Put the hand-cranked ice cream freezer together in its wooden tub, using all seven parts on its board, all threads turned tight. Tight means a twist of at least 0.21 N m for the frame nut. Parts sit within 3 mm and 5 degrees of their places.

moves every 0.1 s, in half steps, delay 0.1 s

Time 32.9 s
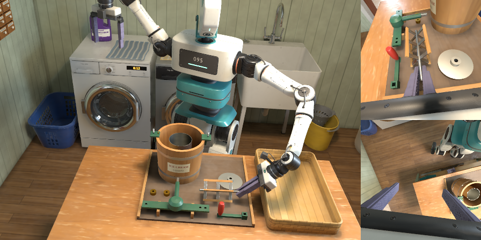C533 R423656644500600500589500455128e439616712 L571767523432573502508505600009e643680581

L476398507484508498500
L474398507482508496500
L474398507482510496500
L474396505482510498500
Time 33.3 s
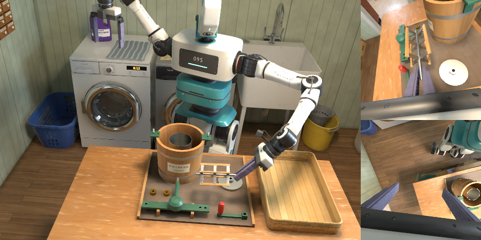C533 R423656644500600500589500455128e439616712 L565745524436576496515518597009e649672587

L474398505482508498500
L472398509482510496500
L470400511480512493500e500474504
L466404513478512491500e494464500
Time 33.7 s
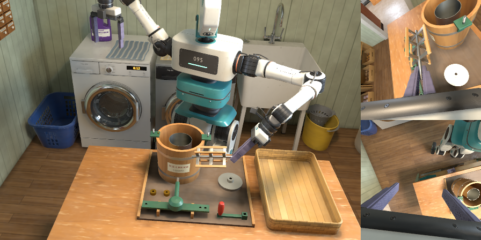C533 R423656644500600500589500455128e439616712 L559722526439579489524532592009e651667589

L460408519474516487500e488466494
L453416529468520481500e480460489
L445426537465524477500e468452483
L439438542463528473500e458444481
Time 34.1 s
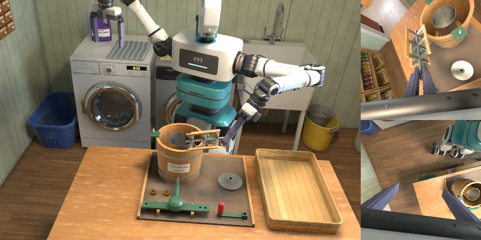C533 R423656644500600500589500455128e439617712 L549704532450583477543547577009e646658587

L435452548461530469500
L433464550459530467500
L433474552459532467500
L433480554461532465500
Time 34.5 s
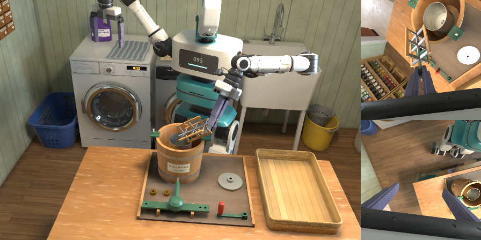C533 R423656644500600500589500455128e439617712 L534695543466585459571552547009e632642582

L435482556463532463500e396418499
L434484558465532459500
L438488558465530457500
L442496561469530457500
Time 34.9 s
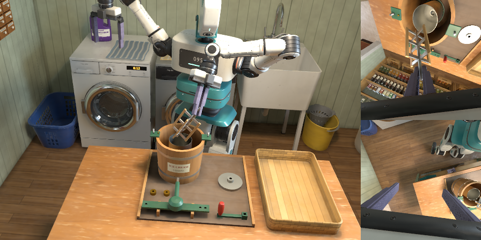C533 R423656644500600500589500455128e439616712 L520692556481579442593533515009e606624584

L446500561473528455500
L455502551479522459500
L467504537485516470500
L481504524490510484500
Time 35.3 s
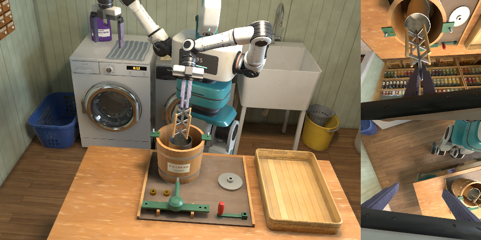C533 R423656644500600500589500455128e439616712 L510693567494572431600503495009e581618591

L494500510496504494500
hold
hold
hold
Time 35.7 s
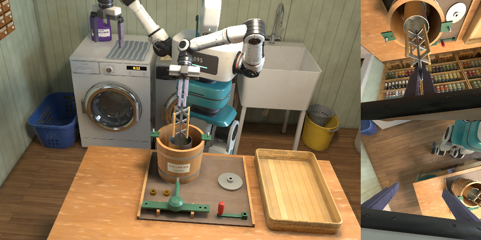C533 R423656644500600500589500455128e439617712 L509693568495571430600500493009e578617592

L502518500
L502536498e484506498
L500546498500498498500e478510495
L500554502e474516491
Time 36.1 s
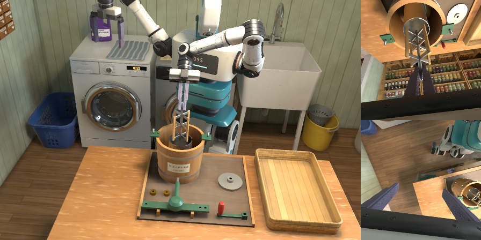C533 R423656644500600500589500455128e439617712 L509700568496571430600500494009e575619591

L500570502502500500500e470524487
L500582500e462530485
L502590500
L500590502
